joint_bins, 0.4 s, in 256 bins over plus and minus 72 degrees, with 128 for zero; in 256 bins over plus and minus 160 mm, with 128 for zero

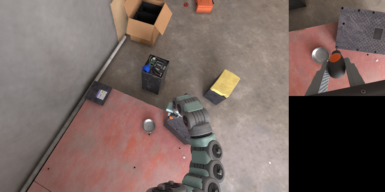R joints 25 1 31 26 63 -33 37, 387 -279 402, 1 0 -100, -75 -67 -1, 34. Torso joints 94. Base. Head -26 69. Camera 270 -24 1288, 33 -16 -93, -43 -90 0

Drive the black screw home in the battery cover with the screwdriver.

128 128 128 128 128 128 49 57 128 128 128 128 128 128
